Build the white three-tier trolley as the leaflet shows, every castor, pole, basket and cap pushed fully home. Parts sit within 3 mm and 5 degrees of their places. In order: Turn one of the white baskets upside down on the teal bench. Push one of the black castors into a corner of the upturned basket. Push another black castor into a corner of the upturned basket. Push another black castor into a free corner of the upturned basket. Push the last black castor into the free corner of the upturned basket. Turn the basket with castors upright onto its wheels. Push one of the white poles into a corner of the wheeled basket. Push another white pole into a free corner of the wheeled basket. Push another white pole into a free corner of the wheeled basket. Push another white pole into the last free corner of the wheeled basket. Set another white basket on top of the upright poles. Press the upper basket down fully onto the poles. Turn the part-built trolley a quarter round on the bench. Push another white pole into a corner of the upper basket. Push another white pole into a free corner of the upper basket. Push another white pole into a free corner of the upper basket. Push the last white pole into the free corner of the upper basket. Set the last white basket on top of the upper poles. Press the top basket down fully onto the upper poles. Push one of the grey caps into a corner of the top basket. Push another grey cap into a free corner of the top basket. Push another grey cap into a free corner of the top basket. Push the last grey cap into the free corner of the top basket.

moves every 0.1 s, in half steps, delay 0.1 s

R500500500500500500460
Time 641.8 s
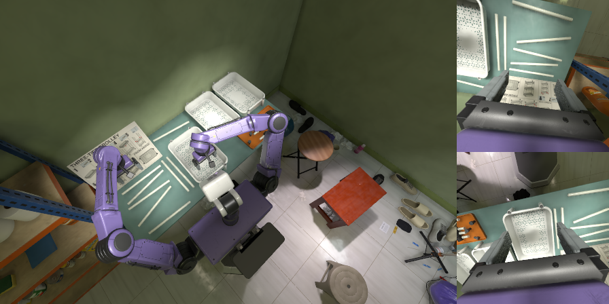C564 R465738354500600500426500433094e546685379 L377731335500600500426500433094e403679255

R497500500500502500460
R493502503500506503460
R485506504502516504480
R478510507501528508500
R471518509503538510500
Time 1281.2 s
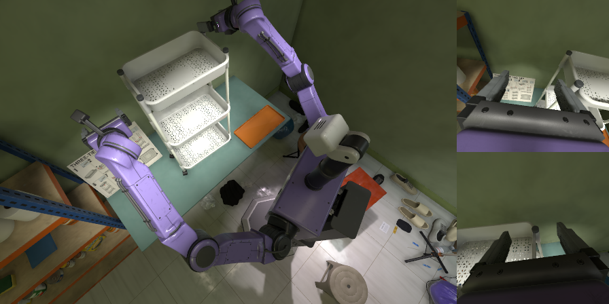C564 R479615445438544565573500569094e568654410 L402623339440541569575500566094e475656252

R500474500
R502480501
R500488500
R500492500
hold
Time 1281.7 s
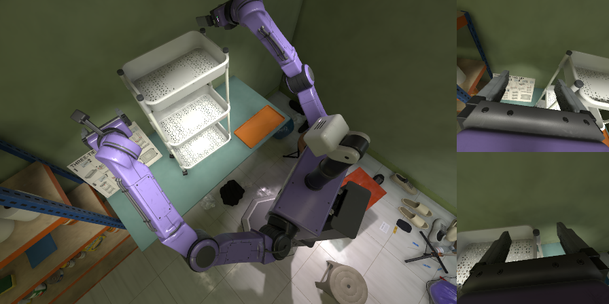C564 R479611445438544565573500569094e567651405 L402623339440541569575500566094e475656252

hold
hold
hold
hold
hold
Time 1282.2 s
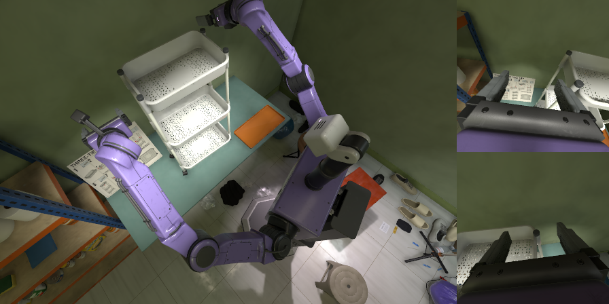C564 R479610445438544565573500569094e566650405 L402623339440541569575500566094e475656252

hold
hold
hold
hold
hold
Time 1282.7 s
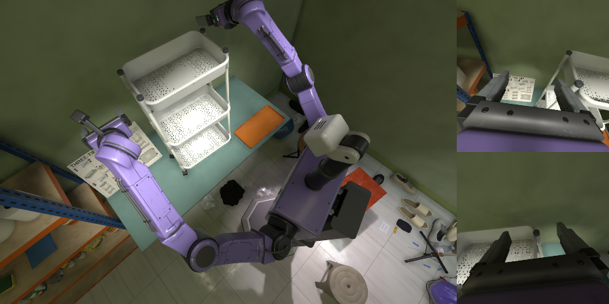C564 R479610445438544565573500569094e566650405 L402623339440541569575500566094e475656252

done
